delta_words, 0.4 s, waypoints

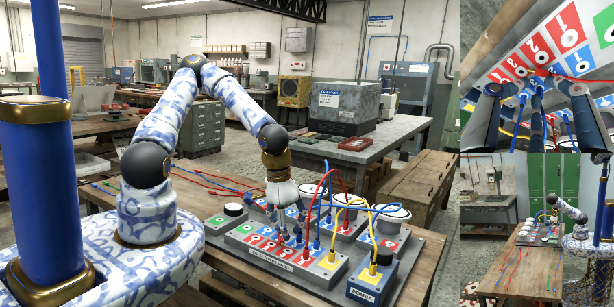R 161 420 785, 20 98 2, 28 -8 96, 28, tips 0 -22 147, 19 11 147, -20 9 147. Base. Camera 1363, 1 26 96, 100 -3 0

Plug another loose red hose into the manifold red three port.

R left 8 up 8 away 7 tipnear 6 ccw 9 tipleft 8t500500500i501500500m501503500 B500500500
